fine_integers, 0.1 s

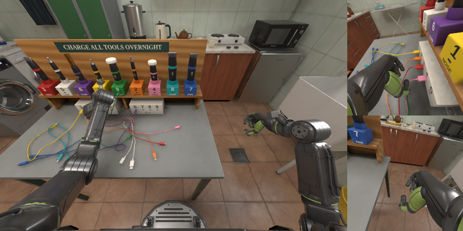R 448 -338 114, 17 43 -89, 96 -28 5, 17, tips 17 25 107, 17 69 107, 6 44 74, -10 40 66, -21 39 60. L 583 441 80, 43 16 -89, 30 -95 -3, 16, tips 17 -25 106, 17 -69 108, 6 -43 74, -10 -40 65, -21 -39 59. Base. Head 0 46. Camera 103 -1 556, 69 0 -72, 0 -100 0
44832,-33818,11351,-22580,-17194,-5900,1675,1733,2474,10666,1699,6926,10744,641,4372,7446,-986,3990,6602,-2110,3946,5976,58266,44086,7953,-29248,-4371,-7059,1582,1659,-2529,10600,1700,-6901,10757,597,-4320,7381,-1003,-3974,6547,-2131,-3909,5911,0,0,0,5,8011

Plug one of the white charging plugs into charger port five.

44792,-33800,11368,-22578,-17194,-5907,1730,1744,2480,10665,1685,6928,10737,640,4384,7390,-994,3988,6555,-2159,3955,5902,57193,43699,8346,-29493,-3488,-7115,1651,1592,-2512,10594,1682,-6972,10727,573,-4334,7366,-1012,-3972,6562,-2112,-3940,5931,9,15,1,-17,7997
